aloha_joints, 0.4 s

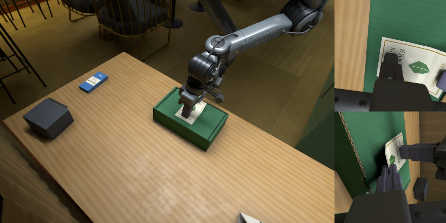R joints -17 -1 -71 62 68 -3 -64, 233 10 98, 87 -2 -50, 50 -1 87, 0. L joints -10 -6 -35 83 31 -68 -88, 322 8 89, 11 -7 -99, -99 2 -11, 0. Torso joints 673. Base. Camera 775 205 678, -55 -34 -77, -57 82 5
[-0.175, -0.109, -0.607, 1.455, 0.545, -1.187, -1.542, 0.00, -0.291, -0.015, -1.234, 1.086, 1.189, -0.060, -1.121, 0.00, 0.673, 0.000, 0.000, 0.000]

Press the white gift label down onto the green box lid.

[-0.178, -0.112, -0.601, 1.446, 0.536, -1.176, -1.539, 0.00, -0.292, -0.015, -1.234, 1.086, 1.189, -0.059, -1.120, 0.16, 0.673, 0.000, 0.000, 0.000]
